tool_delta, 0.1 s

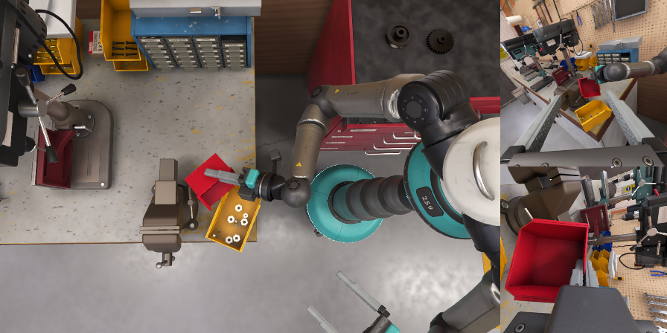R -103 918 109, -89 39 23, -29 -88 37, 2. L 152 760 -151, -71 26 66, 71 20 68, 80. Camera 1140, 0 99 14, 100 0 0

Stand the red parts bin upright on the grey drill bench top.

R465508518514496509498 L500500500
